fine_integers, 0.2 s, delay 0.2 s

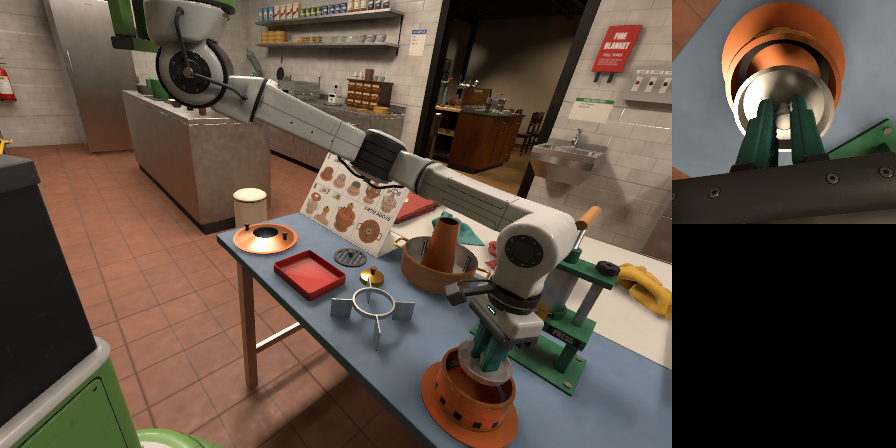R 217 -582 115, 0 0 -100, 90 43 0, 17. Base. Camera -207 -392 525, 88 19 -44, 24 -97 8
21724,-58225,11494,16765,26550,8,1683,0,0,0

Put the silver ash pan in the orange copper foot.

21617,-58094,7308,16760,26550,8,0,-1,-10,3
